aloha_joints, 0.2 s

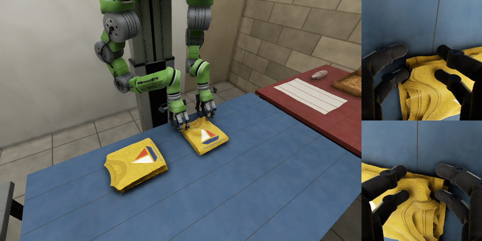R joints -31 -44 53 107 127 121 -16, 374 -76 35, 37 0 -93, -93 -5 -37, 35, tips 18 -26 147, 18 26 147, -18 26 147, -18 -25 146. L joints -28 -44 48 114 32 -121 -112, 366 96 35, 37 0 -93, 93 4 37, 35, tips 18 26 146, 18 -26 146, -18 -26 146, -18 26 147. Torso joints 658. Base. Camera 872 -390 612, -63 40 -67, 52 86 2
[-0.483, -0.768, 0.830, 1.989, 0.551, -2.113, -1.946, 0.28, 0.018, 0.026, 0.146, 0.018, -0.026, 0.146, -0.018, -0.026, 0.146, -0.018, 0.026, 0.147, -0.548, -0.767, 0.925, 1.876, 2.222, 2.104, -0.278, 0.28, 0.018, -0.026, 0.147, 0.018, 0.026, 0.147, -0.018, 0.026, 0.147, -0.018, -0.025, 0.146, 0.658, 0.000, 0.000, 0.000]

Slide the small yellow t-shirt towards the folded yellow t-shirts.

[-0.476, -0.764, 0.820, 1.987, 0.544, -2.097, -1.960, 0.28, 0.018, 0.025, 0.146, 0.018, -0.026, 0.147, -0.018, -0.026, 0.147, -0.018, 0.026, 0.147, -0.543, -0.762, 0.912, 1.874, 2.234, 2.087, -0.271, 0.28, 0.018, -0.026, 0.147, 0.018, 0.026, 0.147, -0.018, 0.026, 0.147, -0.018, -0.026, 0.146, 0.658, 0.000, 0.000, 0.000]
